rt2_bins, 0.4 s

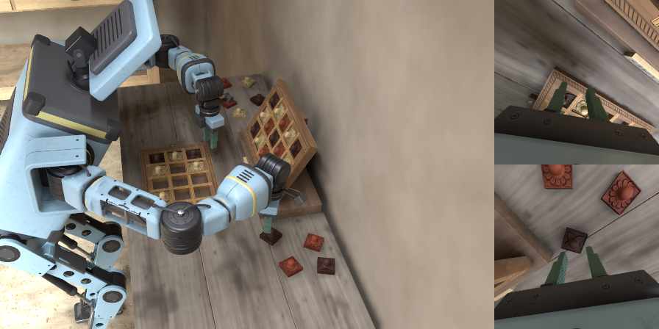R 591 -307 62, -1 0 -100, -36 -93 0, 36. L 488 81 75, 0 -1 -100, 34 -94 0, 36. Base. Camera 260 -1352 1238, 18 73 -66, 98 -22 3

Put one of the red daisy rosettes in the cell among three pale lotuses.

0 134 128 126 128 128 124 171 157 198 126 128 128 139 171 128 128 128
